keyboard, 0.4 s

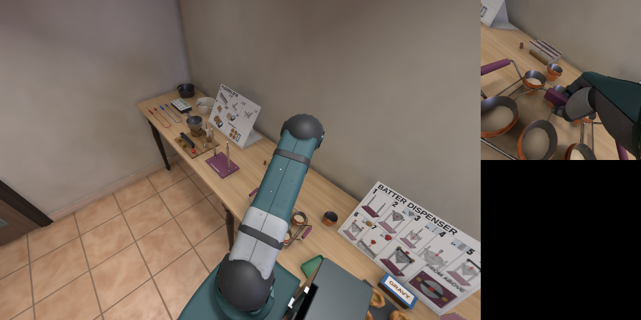R 178 850 507, -12 96 23, 69 -9 72, 0, tips 15 40 123, 20 55 126, 5 49 123. Base. Head -52 45. Camera 935, 0 71 71, 100 0 0

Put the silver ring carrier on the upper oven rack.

> a4 r16 w3 q1 index 0 -1 0
